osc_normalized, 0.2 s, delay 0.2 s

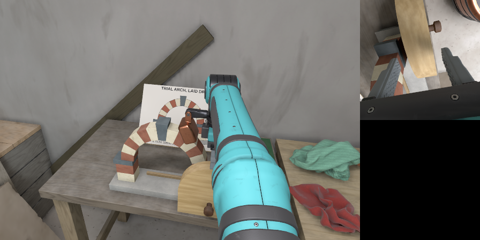R 594 -73 239, 0 0 -100, -97 26 0, 64. Base. Camera 4 84 696, 88 -7 -48, -7 -100 2

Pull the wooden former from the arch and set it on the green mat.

[0.005, -0.001, -0.158, 0.000, 0.000, 0.000, -0.16, 0.000, 0.000, 0.000]
